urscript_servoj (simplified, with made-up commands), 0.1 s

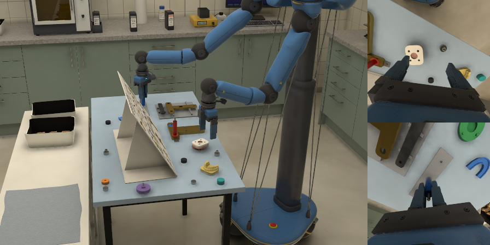R joints 19 42 50 0 -93 41, 639 -402 81, 0 1 -100, 86 51 0, 19. L joints -3 20 91 0 -112 3, 550 195 107, 0 0 -100, 0 100 0, 94. Torso joints 789. Base. Camera 1485 1910 1065, -39 -82 -42, -90 43 0
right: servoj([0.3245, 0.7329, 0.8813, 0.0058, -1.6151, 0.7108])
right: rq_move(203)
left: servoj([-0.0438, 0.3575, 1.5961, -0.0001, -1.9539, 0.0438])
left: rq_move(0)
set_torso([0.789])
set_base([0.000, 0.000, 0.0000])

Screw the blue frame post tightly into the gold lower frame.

right: servoj([0.2976, 0.7016, 0.9776, 0.0056, -1.6802, 0.6295])
right: rq_move(255)
set_base([0.000, 0.000, -0.0001])
